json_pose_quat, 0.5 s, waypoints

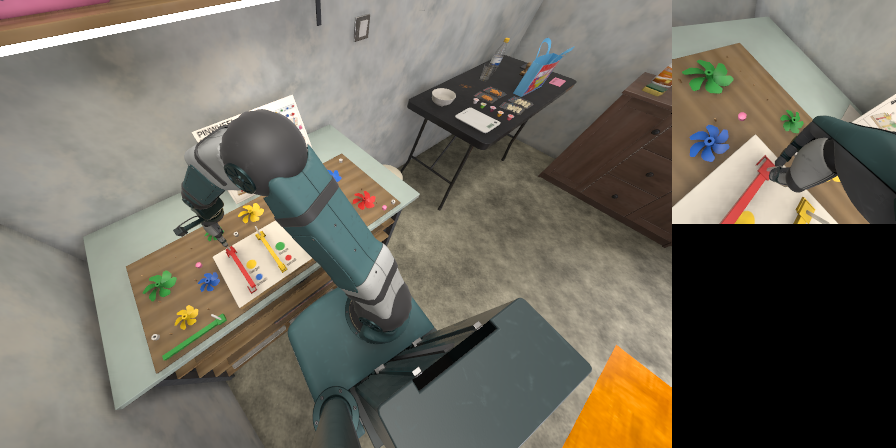R 486 283 112, -39 -3 -92, 89 26 -38, 0, tips 15 37 124, 16 56 125, 7 44 66. Base. Camera 1 138 752, 48 -27 -84, -49 -87 0
{"arm": {"position": [0.486, 0.283, 0.112], "rotation": [0.147, -0.592, -0.781, 0.132], "gripper": 0.000, "thumb": [0.015, 0.037, 0.124], "index": [0.016, 0.056, 0.125], "middle": [0.007, 0.044, 0.066]}, "base": [0.000, 0.000, 0.000]}

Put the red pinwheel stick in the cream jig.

{"arm": {"position": [0.486, 0.285, 0.099], "rotation": [0.151, -0.592, -0.781, 0.131], "thumb": [0.016, 0.042, 0.123], "index": [0.017, 0.052, 0.124], "middle": [0.007, 0.044, 0.067]}, "base": [0.000, 0.000, 0.001]}
